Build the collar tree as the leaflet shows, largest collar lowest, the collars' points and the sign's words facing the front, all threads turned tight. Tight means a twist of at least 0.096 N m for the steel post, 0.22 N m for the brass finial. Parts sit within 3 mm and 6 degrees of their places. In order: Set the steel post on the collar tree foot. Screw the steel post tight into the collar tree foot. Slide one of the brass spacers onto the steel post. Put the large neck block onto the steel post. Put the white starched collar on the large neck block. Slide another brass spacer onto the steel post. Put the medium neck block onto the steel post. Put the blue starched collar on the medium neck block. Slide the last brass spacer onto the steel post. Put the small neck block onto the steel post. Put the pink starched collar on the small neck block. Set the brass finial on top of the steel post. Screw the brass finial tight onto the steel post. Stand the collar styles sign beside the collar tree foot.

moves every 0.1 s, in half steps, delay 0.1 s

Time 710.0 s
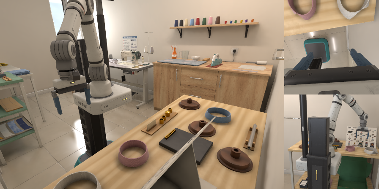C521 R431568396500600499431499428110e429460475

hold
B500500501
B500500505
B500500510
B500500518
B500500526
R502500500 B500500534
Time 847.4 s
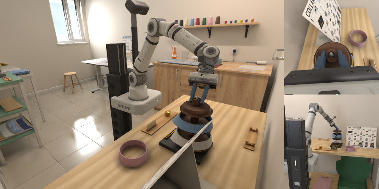C521 R555564395461571441417501555033e524490497

hold
R500500500500500500512
hold
hold
hold
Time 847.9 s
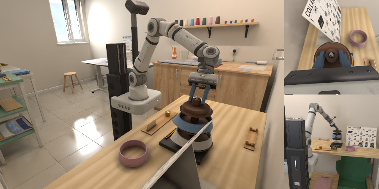C521 R555565394461571441417501555044e524490496

R502496502
R509482515
R517466528
R523454534
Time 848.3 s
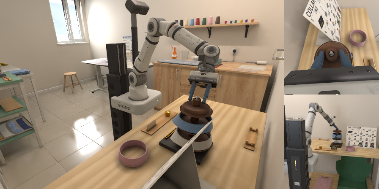C521 R556562396461571441417501555045e524490497

R519450532498502500481
R498460516498504498500
R474470495496508496500
R443474472495514491500
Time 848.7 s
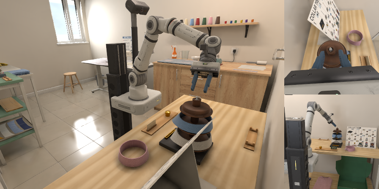C521 R558553401461571441418502557036e523487503

R418472458491520489500
R397474449491526489500
R387484446491530487500
R385494444489532487500
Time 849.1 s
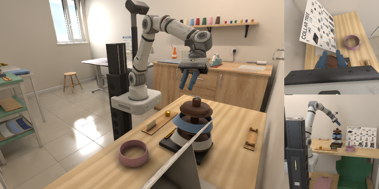C521 R540548392457571444429512569026e517486501

R383502446489532487500
R387520448491532487500
R392542451495532489500
R408570459499528490500
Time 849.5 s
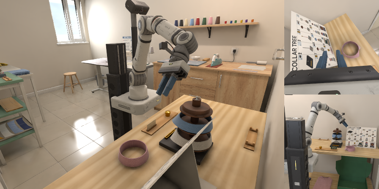C521 R515550381452572450449523583026e511487494

R421590464501526490500
R436604474503522492500
R450614481507518495500
R461622488511516495500
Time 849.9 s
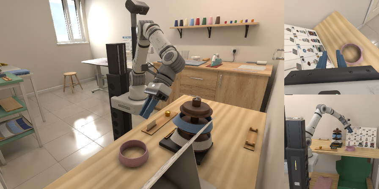C521 R500570373448576460466524591026e507494482

R469624491510514497500
R477620494510512497500
R480608496510508499500
R484580496508506499500
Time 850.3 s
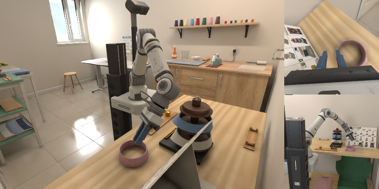C521 R494596371447580472476517595026e507504469

R490554497506504499500
R496526500
hold
hold
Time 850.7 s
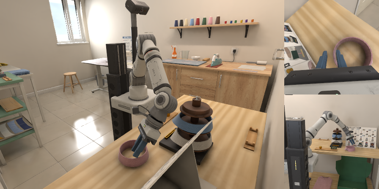C521 R492606371447581476478514597026e507511462

hold
R500522500
R498542502
R498548502
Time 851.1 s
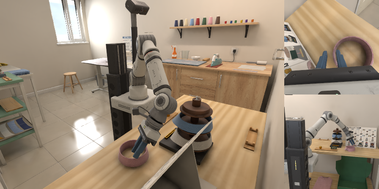C521 R492609371447581476478514597026e507512462

R498538500
R500520500
R500506500
hold
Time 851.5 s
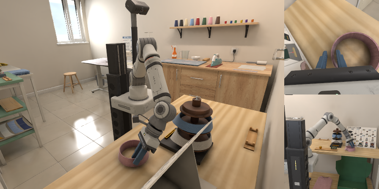C521 R491615371447581476478514597026e508515459

hold
R500500500500500500474
hold
hold
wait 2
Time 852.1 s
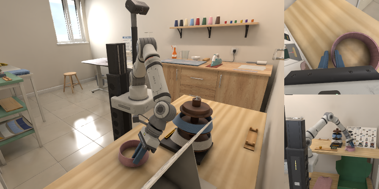C521 R491615371447581476478514597014e508515459

hold
R500496500
R500476500
R502450498
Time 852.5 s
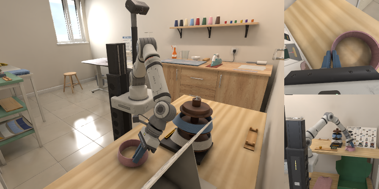C521 R491615371447581476478514597006e508515459

R513420491
R526398484
R534386479
R536382478
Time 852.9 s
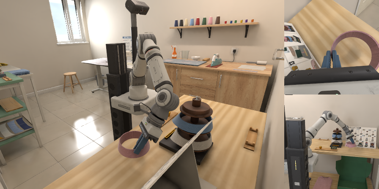C521 R494600369447581476478514596006e508510463

R537380476
R538380478
R544382480
R552386485
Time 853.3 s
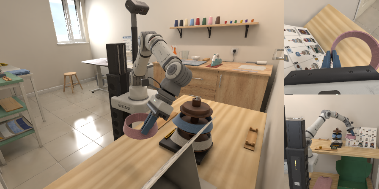C521 R502575365447581476478514597006e510508466

R563394494
R578404506498498502500
R593420517496486500500
R606438527496472500500
